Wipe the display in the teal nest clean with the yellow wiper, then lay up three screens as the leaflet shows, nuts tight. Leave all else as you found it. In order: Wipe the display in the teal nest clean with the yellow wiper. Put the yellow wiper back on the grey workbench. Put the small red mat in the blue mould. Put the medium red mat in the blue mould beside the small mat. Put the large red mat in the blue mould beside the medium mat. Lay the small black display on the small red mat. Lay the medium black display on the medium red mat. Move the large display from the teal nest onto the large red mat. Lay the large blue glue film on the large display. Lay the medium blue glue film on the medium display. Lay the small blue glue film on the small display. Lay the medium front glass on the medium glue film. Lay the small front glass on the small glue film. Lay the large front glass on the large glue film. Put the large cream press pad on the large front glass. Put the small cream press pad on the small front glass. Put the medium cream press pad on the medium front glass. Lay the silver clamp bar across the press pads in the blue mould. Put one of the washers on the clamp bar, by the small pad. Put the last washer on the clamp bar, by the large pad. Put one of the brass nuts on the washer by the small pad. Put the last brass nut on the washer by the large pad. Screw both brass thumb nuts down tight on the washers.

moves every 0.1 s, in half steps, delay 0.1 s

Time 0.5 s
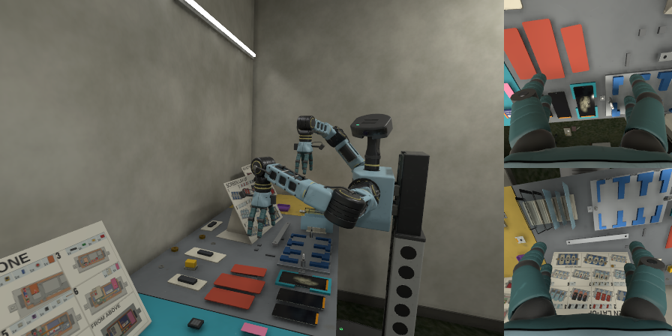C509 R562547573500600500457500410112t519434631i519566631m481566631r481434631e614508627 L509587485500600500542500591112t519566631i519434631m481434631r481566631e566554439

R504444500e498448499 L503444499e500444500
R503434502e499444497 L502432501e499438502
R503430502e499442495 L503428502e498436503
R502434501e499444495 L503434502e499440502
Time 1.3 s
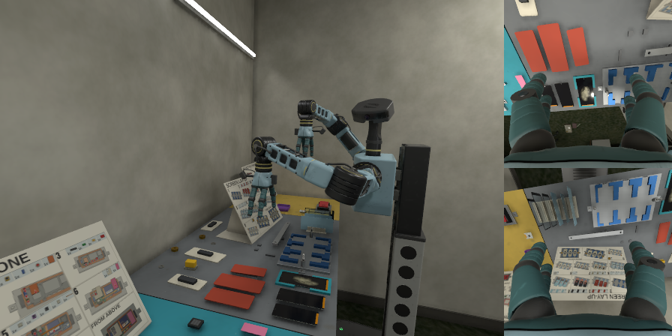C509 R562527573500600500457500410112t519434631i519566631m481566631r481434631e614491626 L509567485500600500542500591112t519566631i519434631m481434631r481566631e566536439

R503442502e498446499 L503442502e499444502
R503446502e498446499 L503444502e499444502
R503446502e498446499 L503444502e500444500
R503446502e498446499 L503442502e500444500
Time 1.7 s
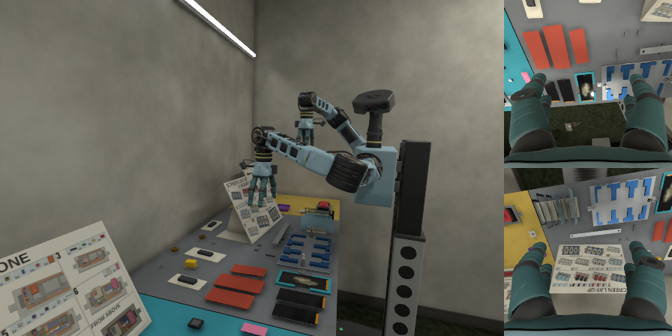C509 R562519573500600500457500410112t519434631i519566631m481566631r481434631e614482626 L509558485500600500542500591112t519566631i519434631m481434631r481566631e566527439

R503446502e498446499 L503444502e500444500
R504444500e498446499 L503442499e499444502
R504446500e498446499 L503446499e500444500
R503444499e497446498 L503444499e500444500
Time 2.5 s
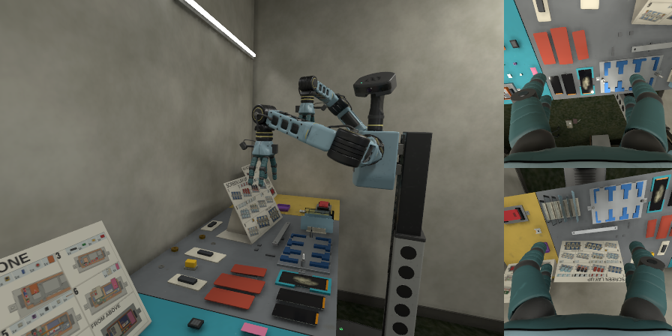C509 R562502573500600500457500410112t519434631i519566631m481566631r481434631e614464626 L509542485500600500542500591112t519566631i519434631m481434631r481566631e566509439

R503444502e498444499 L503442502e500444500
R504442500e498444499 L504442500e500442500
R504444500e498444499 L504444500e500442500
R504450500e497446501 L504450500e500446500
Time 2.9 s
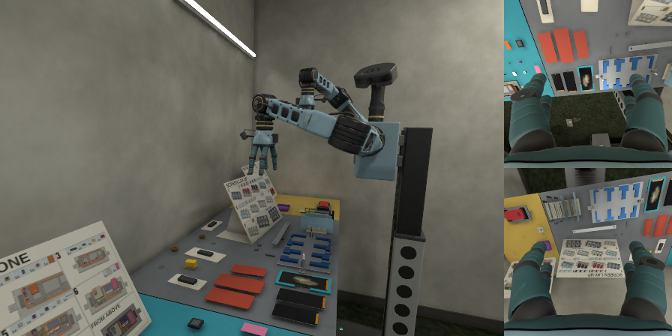C509 R562492573500600500457500410112t519434631i519566631m481566631r481434631e614455626 L509532485500600500542500591112t519566631i519434631m481434631r481566631e566500439

R503462502e498452503 L502460501e500452500
R503474502e499466502 L502472501e500466500
hold
hold
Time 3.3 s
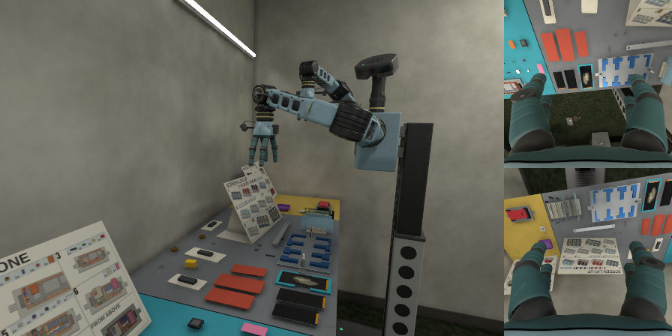C509 R562487573500600500457500410112t519434631i519566631m481566631r481434631e614449627 L509527485500600500542500591112t519566631i519434631m481434631r481566631e566494439

hold
hold
hold
B503504502
B509513505
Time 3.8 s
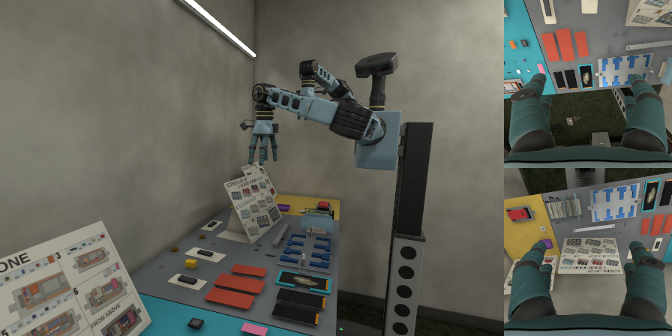C509 R562487573500600500457500410112t519434631i519566631m481566631r481434631e613448626 L509527485500600500542500591112t519566631i519434631m481434631r481566631e566494438

B517525509
B523535513
B529544517
B533549519
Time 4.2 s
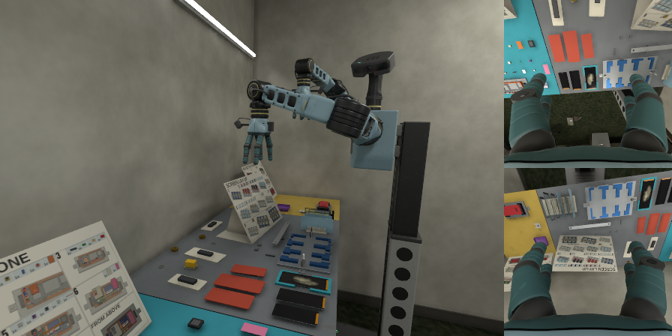C509 R550487564500600499460499408112t519434631i519566631m481566631r481434631e596448616 L500526474500600499540501592112t519566631i519434631m481434631r481566631e555494427

B534552520
B533551520
B531547518
B526539515
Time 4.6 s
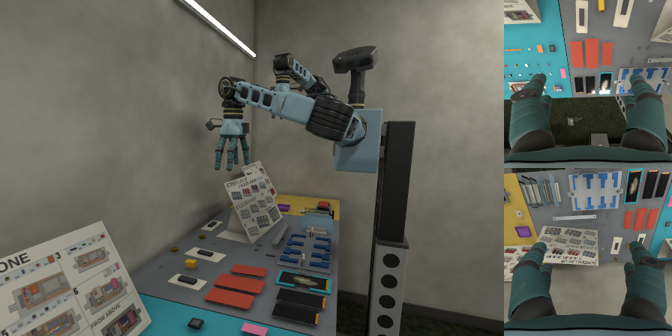C509 R523487541500600500466500406112t519434631i519566631m481566631r481434631e570448600 L479527448500600500533500594112t519566631i519434631m481434631r481566631e541494408

B520530512
L509494508 B513519508
hold
hold
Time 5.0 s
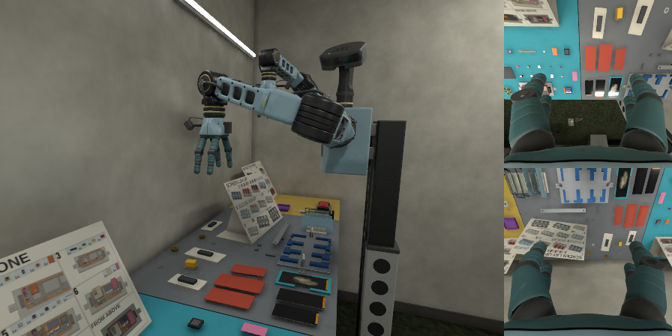C509 R513487532500600500469500405112t519434631i519566631m481566631r481434631e560448593 L472527438500600500531500595112t519566631i519434631m481434631r481566631e535494400

hold
hold
hold
hold
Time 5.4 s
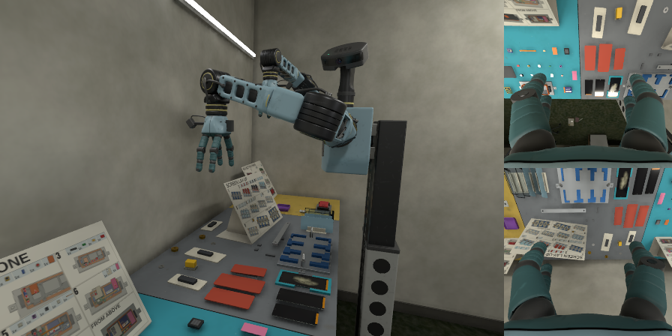C509 R516486534500600500469500405112t519434631i519566631m481566631r481434631e560448593 L474526440500600500531500595112t519566631i519434631m481434631r481566631e535494400

hold
hold
hold
R507498504 L505504508500508500500t500493500i500507500m500507500r500493500
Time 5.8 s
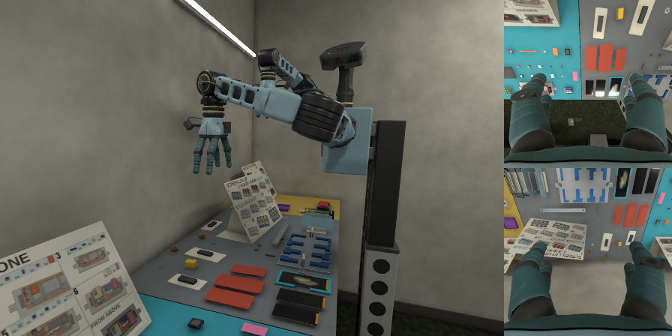C509 R515487533500600500469500405112t519434631i519566631m481566631r481434631e560448593 L473527439500600500531500595112t519566631i519434631m481434631r481566631e535494400

L498516511500518500500t500488500i500512500m500512500r500488500
L490534517500536500500t500489500i500512500m500512500r500488500
L484548528500552500500t500489500i500511500m500511500r500489500e481496509
L481558535500564500500t500489500i500511500m500511500r500489500e480496511
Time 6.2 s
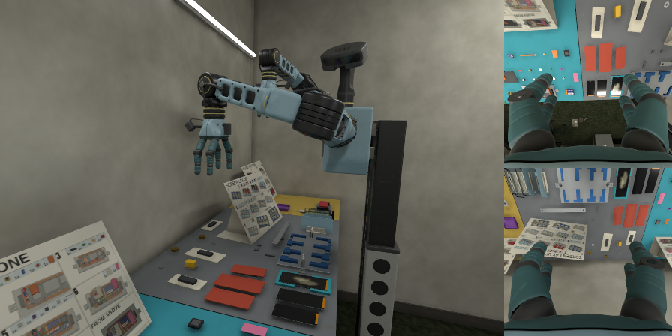C509 R514487533500600500468500405112t519434631i519566631m481566631r481434631e560448592 L472530441500600500542500591092t519554631i519446631m481446631r481554631e533493401

L480564542500570500500t500489500i500511500m500511500r500489500e473500514
L482566543501574503500t500489500i500511500m500511500r500489500
L479568543502576501500t500489500i500511500m500511500r500489500
L480568542502576501500t500489500i500511500m500511500r500489500
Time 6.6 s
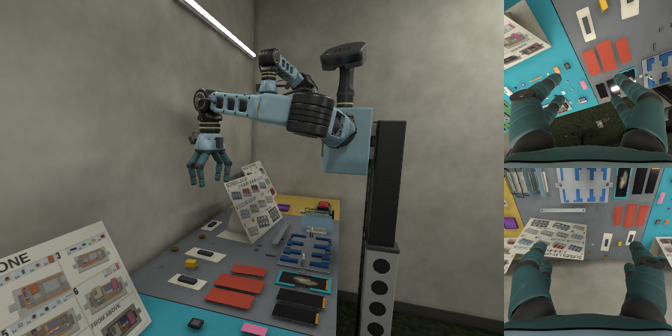C509 R514487533500600500468500405112t519434631i519566631m481566631r481434631e560449593 L468540447501600499573500568065t519540631i519458631m481458631r481542631e529493404

L478570541502576501500t500495500i500510500m500510500r500490500
R503500502 L480570542502576501500t500496500i500505500m500505500r500495500
L479570543502578501500i500502499m500502499r500498499
L479568543502578501500t500492498i500509498m500509498r500491498
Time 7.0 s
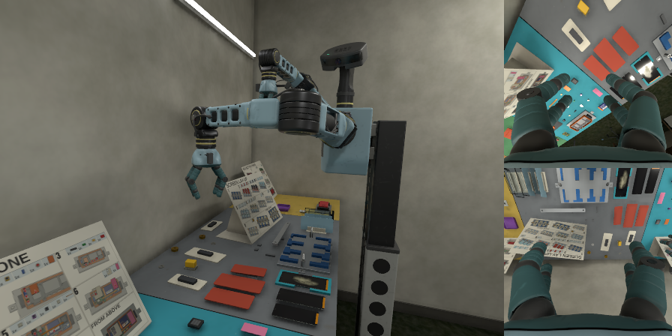C509 R514487533500600500469500405112t519434631i519566631m481566631r481434631e560449593 L464552454501600499595499532048t519532631i519468632m481468632r481532632e523491408

L479568543501578503500t500499500i500501500m500501500r500499500
L478568541502576504500t500501500i500500501m500500501r500500501
L478570541501576503500i500498501m500498501r500502501
L478570541502576501500i500499500m500499500r500501500
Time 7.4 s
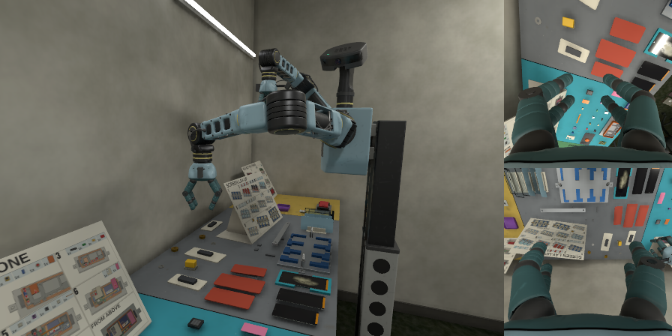C509 R515487533500600500469500405112t519434631i519566631m481566631r481434631e560448593 L459565461500600499599500484043t519530631i519470631m481470631r481530631e517492413

L479570543502578501500
L479570543502578501500
L479570543502578501500
L479570543501576503500
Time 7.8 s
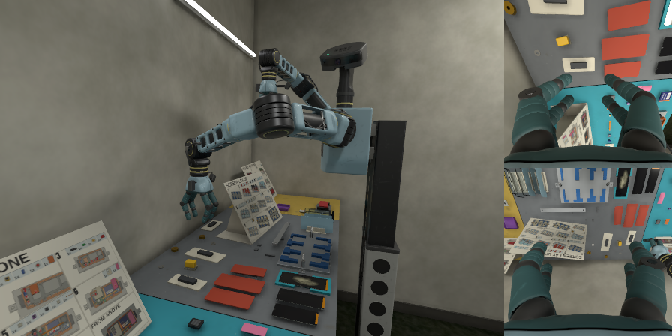C509 R514487533500600500469500405112t519434631i519566631m481566631r481434631e560448593 L456575467501600499586499449044t519530631i519470631m481470631r481530631e510495421

L479570543501576503500
L479570543501576503500e464528558
L477570542502576501500e463528562
L476568544502576501500e469534565
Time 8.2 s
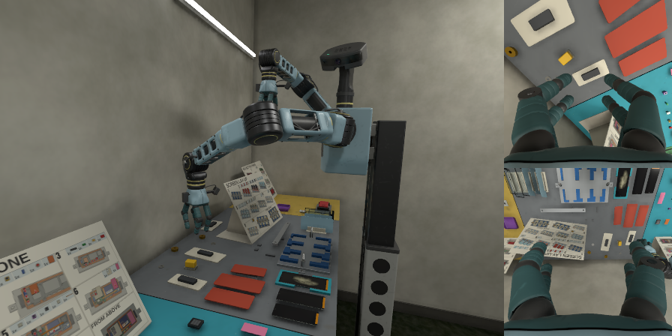C509 R515487533500600500469500405112t519434631i519566631m481566631r481434631e560448592 L452587474500600500557499418044t519530631i519470631m481470631r481530631e504499430

L476568544499578502500
L479568543499578502500
L479570543501576503500
L482564538501568503500
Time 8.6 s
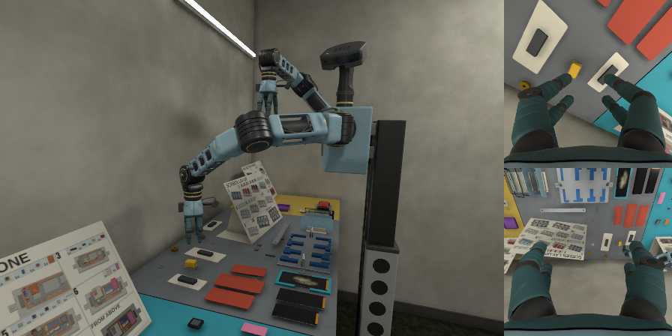C509 R515487533500600500468500405112t519434631i519566631m481566631r481434631e560448593 L448600481501600499512499401044t519530631i519470631m481470631r481530631e500506440

L484554535501560503500
L489540526501546503500
L493526519499532502500
L497514510
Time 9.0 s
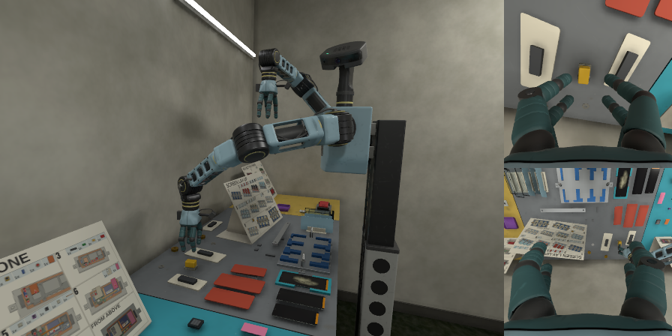C509 R514487533500600500469500405112t519434631i519566631m481566631r481434631e560448593 L445607485500600500486500401044t519530631i519470631m481470631r481530631e499513447

hold
L502500501502502501500
hold
hold
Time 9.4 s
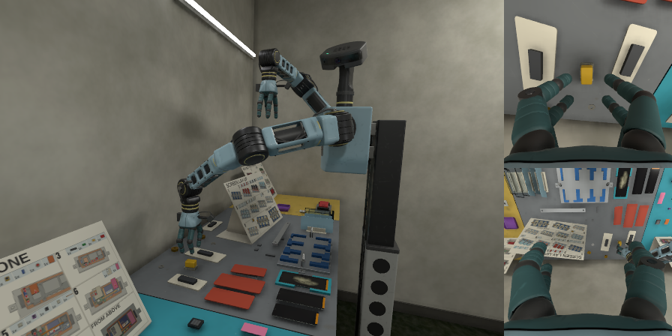C509 R515487533500600500469500405112t519434631i519566631m481566631r481434631e560448593 L445608486500600500481500402044t519530631i519470631m481470631r481530631e499513448

L503498502500500500500
hold
hold
hold
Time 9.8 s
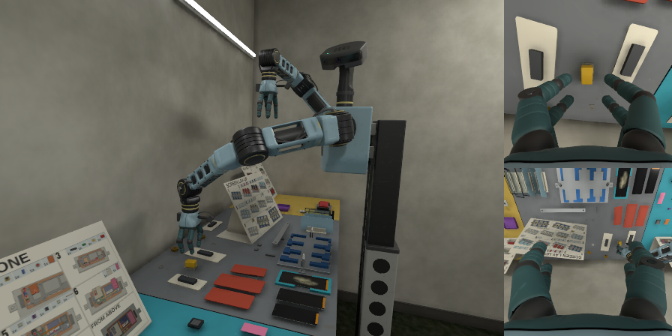C509 R515487533500600500468500405112t519434631i519566631m481566631r481434631e560448593 L445608486500600500481500402044t519530631i519470631m481470631r481530631e499513448

hold
hold
L504496500
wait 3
L503514502
L502532504
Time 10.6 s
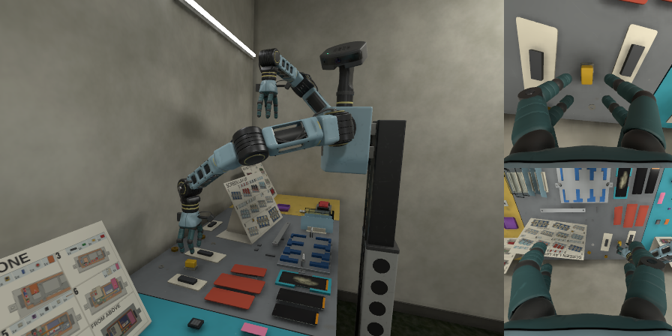C509 R515487533500600500469500405112t519434631i519566631m481566631r481434631e560448593 L445608486500600500481500402044t519530631i519470631m481470631r481530631e499513448

L502560504
L501574505
L503572502
L503556502
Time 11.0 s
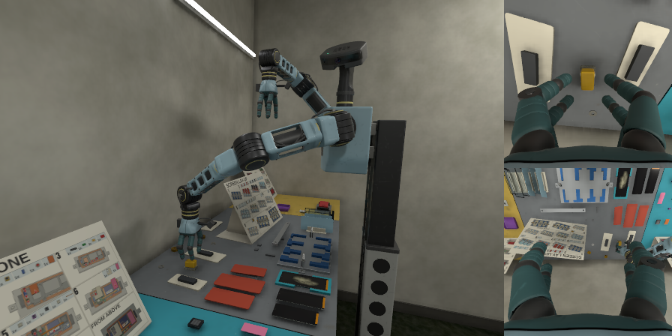C509 R515487533500600500469500405112t519434631i519566631m481566631r481434631e560448593 L445618487501600500481500402044t519530631i519470631m481470631r481530631e500521454

L504532500
hold
hold
hold
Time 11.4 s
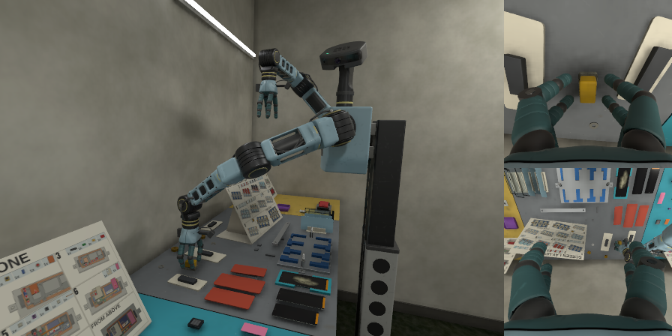C509 R515487533500600500469500405112t519434631i519566631m481566631r481434631e560448593 L445623487500600500481500402044t519530631i519470631m481470631r481530631e501525457

hold
Lt500488500i500512500m500512500r500488500
hold
Lt500488500i500512500m500512500r500488500
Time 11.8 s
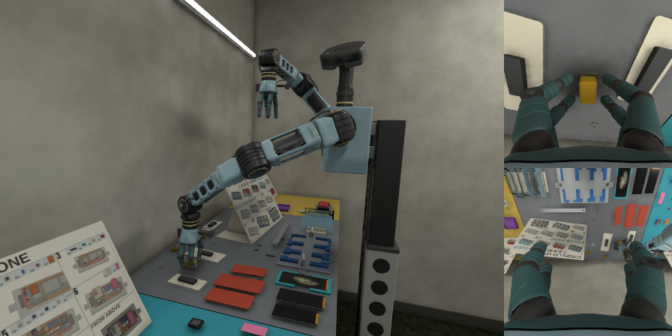C509 R514487533500600500469500405112t519434631i519566631m481566631r481434631e560448593 L445623487500600500481500402024t519520631i519479631m481479631r481521631e501525457

Lt500497500i500503500m500503500r500497500
Lt500494498i500510497m500510497r500490497
Lt500486494i500522490m500522490r500479490
Lt500480490i500531483m500531484r500470484
Li500530484
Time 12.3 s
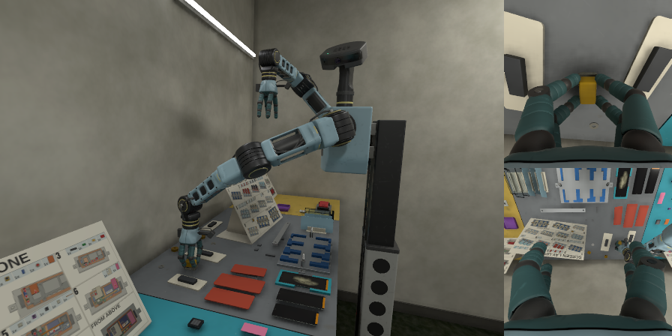C509 R515487533500600500469500405112t519434631i519566631m481566631r481434631e560448593 L445623487500600500481500402018t519516630i519482631m481483631r481517630e501525457

L503490502e495490501
L503476502t500484493i500526487m500526487r500475488
L504452500t500488496i500521491m500520491r500480492
L505426499
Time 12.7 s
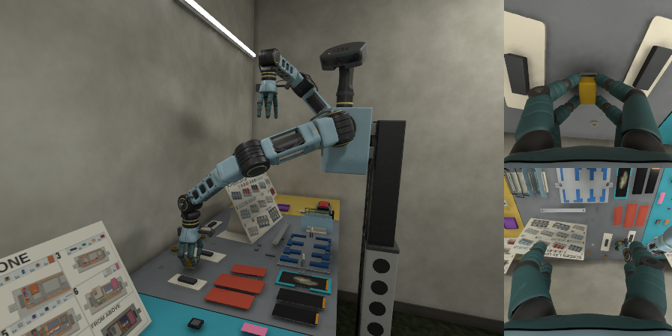C509 R514487533500600500468500405112t519434631i519566631m481566631r481434631e560448592 L445621487500600500481500402018t519516630i519482631m481483631r481517630e500522455

L519418495500508500500t500487495i500523490m500522490r500479491
L540430491500520500500t500484493i500525488m500525488r500475488
L571454486500538500500t500482492i500528486m500528486r500472486e507444430
L600476480498554499500i500529485m500529485r500471485
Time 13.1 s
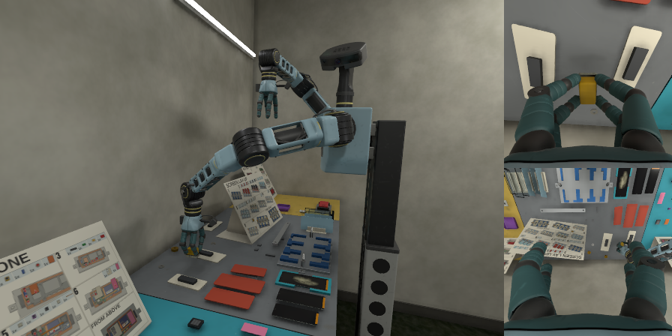C509 R515487533500600500469500405112t519434631i519566631m481566631r481434631e560448592 L449610486499600500472500404018t519516630i519483631m481483631r481517630e499512444

L622490474499566497500t500482492
L635496473499574497500e531482416
L640498471499576497500e537494417
L640500471499578497500e547508416
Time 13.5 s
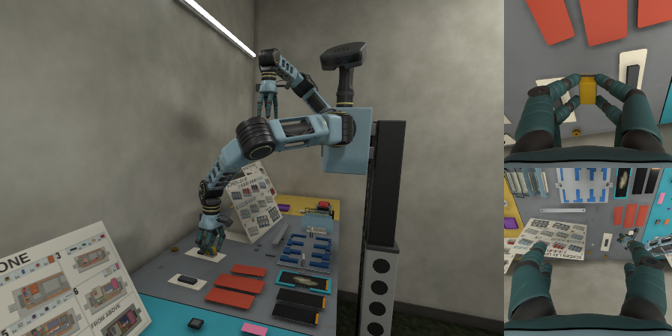C509 R515487533500600500469500405112t519434631i519566631m481566631r481434631e560449592 L472609481499600500434499425017t519516630i519483631m481483631r481517630e504507431

L640500471499578497500
L639500473499578497500e551512430
L637498472499578497500e551512437
L637498472501578498500
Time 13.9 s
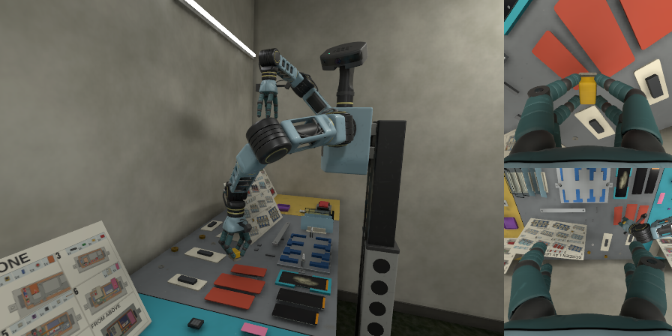C509 R515487533500600500469500405112t519434631i519566631m481566631r481434631e560448593 L494609476499600499408499460017t519516630i519483631m481483631r481517630e512509419

L637498472501578498500e556512445
L637500472501576498500e556510449
L635500473498574499500e555514454
L629500474498572499500e551512461
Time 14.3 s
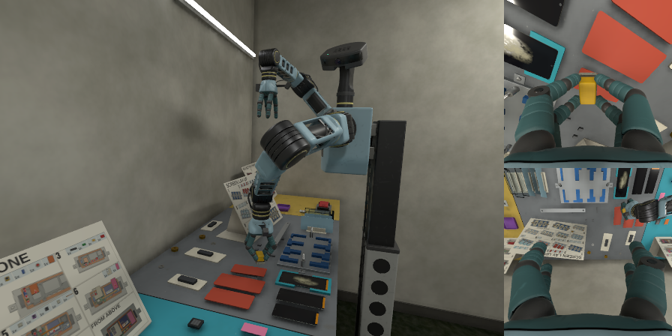C509 R515487533500600500469500405112t519434631i519566631m481566631r481434631e560448593 L513609472499600500400499496017t519516630i519483631m481483631r481517630e521510410

L613510478498564499500e540516472
L589528483501550498500e526522487
L561548487501534498500e505526503
L534562494
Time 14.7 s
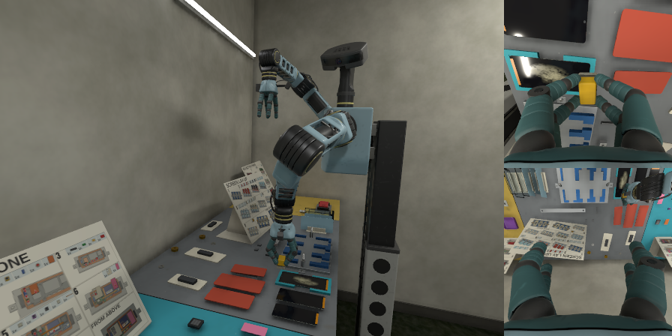C509 R515487533500600500468500405112t519434631i519566631m481566631r481434631e560448593 L528613469500600500404500527017t519516630i519483631m481483631r481517630e526514407

L515560497t500484494i500527487m500526487r500474487
L507548500t500482492i500530484m500529484r500471484
L503530499
L502516501r500471485
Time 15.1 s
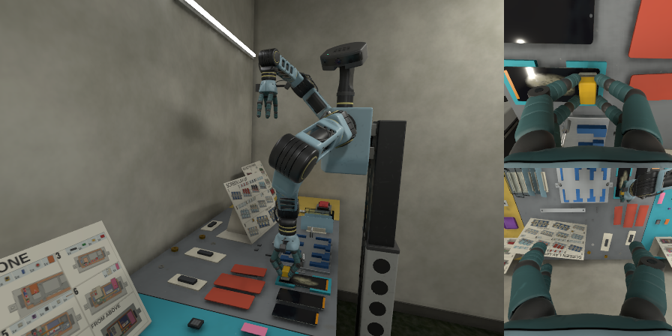C509 R514487533500600500469500405112t519434631i519566631m481566631r481434631e560448592 L530622468500600500405500530017t519516630i519483630m481483630r481517630e523518410

Lt499485494i500526487m500526487r500475488
Lt499488496i500521491m500520491r500480491
Lt500486495i500524489m500523489r500477489
Lt500484493i500527487m500526487r500474487
Lt500482492i500529485m500529485r500471485
hold
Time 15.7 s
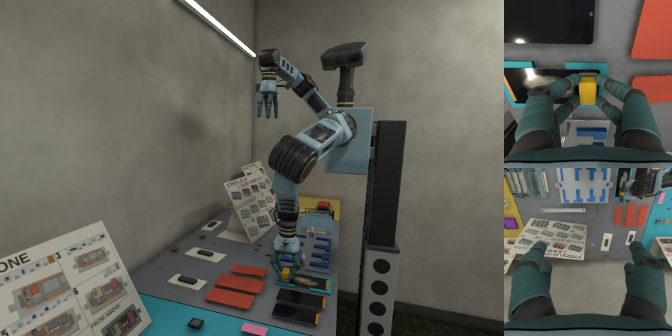C509 R515487533500600500469500405112t519434631i519566631m481566631r481434631e560448592 L530622468500600500405500530017t519516630i519483630m481483630r481517630e523518410

hold
L517502494
L533500487
L561500476e530504481
L584500468e540506475
